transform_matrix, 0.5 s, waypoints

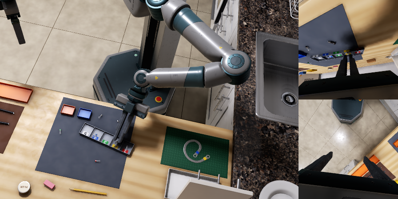R 642 110 173, 0 0 -100, 0 100 0, 128. L 408 649 32, 57 50 -65, -66 75 0, 10. Camera 635 1122 1188, -30 -44 -85, -91 40 12
right matrix: -1.000 0.000 -0.003 0.642 0.000 1.000 -0.002 0.110 0.003 -0.002 -1.000 0.173; gripper: 0.128
left matrix: -0.493 -0.657 0.570 0.408 -0.428 0.754 0.499 0.649 -0.758 0.002 -0.653 0.032; gripper: 0.010

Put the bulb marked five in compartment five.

right matrix: -1.000 0.000 -0.001 0.642 0.000 1.000 -0.001 0.110 0.001 -0.001 -1.000 0.173
left matrix: -0.385 -0.763 0.520 0.379 -0.461 0.647 0.608 0.679 -0.799 -0.005 -0.601 0.041
